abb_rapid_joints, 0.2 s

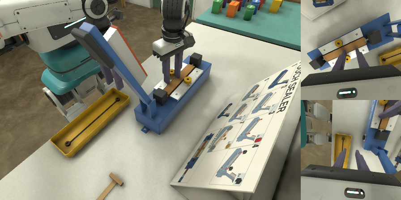R joints 120 23 -102 106 -63 84 -16, 384 -55 953, 0 0 -100, 100 7 0, 38. L joints 102 31 -94 93 100 -92 -131, 483 132 901, 0 0 -100, -22 -98 0, 39. Torso joints 269. Camera 804 -300 1385, -48 46 -75, 74 67 -6
T_ROB_R: MoveAbsJ [120.1,23.1,-101.8,105.8,-63.2,83.6,-15.9], vmax, fine, tool0;
T_ROB_R: g_MoveTo 38.0;
T_ROB_L: MoveAbsJ [101.7,31.0,-94.0,92.5,99.8,-91.7,-131.3], vmax, fine, tool0;
T_ROB_L: g_MoveTo 39.0;
Set_torso [269.0];

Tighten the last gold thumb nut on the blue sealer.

T_ROB_R: MoveAbsJ [120.2,23.1,-101.8,105.9,-63.2,83.6,-15.8], vmax, fine, tool0;
T_ROB_L: MoveAbsJ [101.6,29.9,-93.6,94.2,100.1,-91.4,-128.5], vmax, fine, tool0;
T_ROB_L: g_MoveTo 38.7;
